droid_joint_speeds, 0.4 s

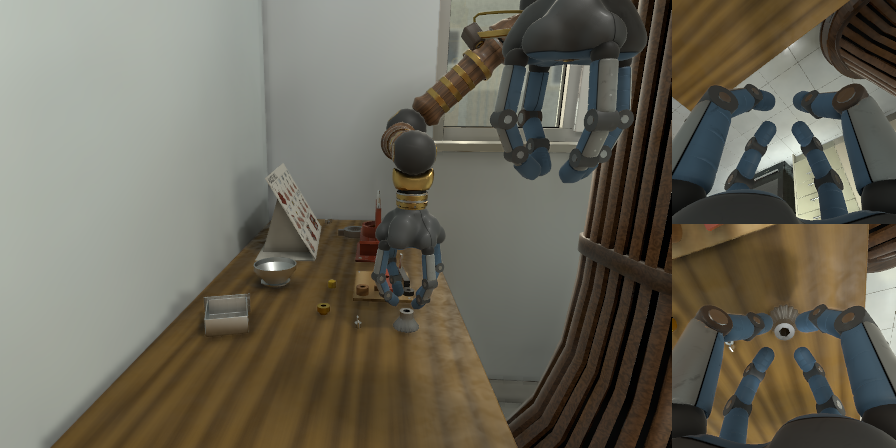R joints 22 48 -100 101 47 -90 -28, 485 79 69, 0 -1 -100, -35 94 -1, 43, tips 0 -31 179, 32 -1 179, 0 32 179, -31 0 179. L joints -88 -63 97 140 77 -115 133, 413 418 367, 0 0 -100, 0 -100 0, 36, tips 0 28 179, 27 0 179, 0 -27 179, -27 0 179. Torso joints 524. Base. Camera 703 892 420, -9 -97 -24, -100 9 0

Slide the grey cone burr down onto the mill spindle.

[-0.03, 0.00, 0.01, -0.03, 0.00, 0.01, 0.00, 0.78, 0.000, 0.000, 0.000, 0.000, 0.000, 0.000, 0.000, 0.000, 0.000, 0.000, 0.000, 0.000, 0.00, 0.00, 0.00, 0.00, 0.00, 0.00, 0.00, 0.82, 0.000, 0.000, 0.000, 0.000, 0.000, 0.000, 0.000, 0.000, 0.000, 0.000, 0.000, 0.000, 0.000, 0.000, 0.000, 0.000]
